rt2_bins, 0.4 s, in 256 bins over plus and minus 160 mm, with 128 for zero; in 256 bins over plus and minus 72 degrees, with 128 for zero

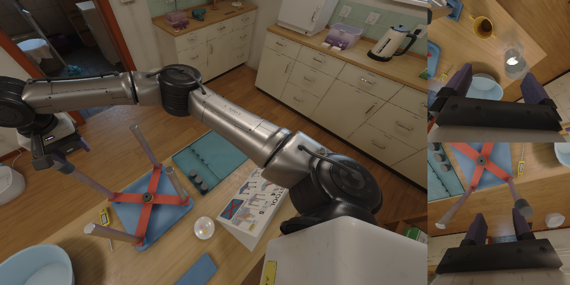R 643 -145 425, 1 0 -100, 47 88 0, 50. L 360 330 310, 0 0 -100, 0 100 0, 94. Base. Camera 188 -67 810, 22 -54 -81, -92 -38 0

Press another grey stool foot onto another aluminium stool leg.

0 74 76 128 128 128 121 119 128 128 128 128 128 128 0 128 128 128
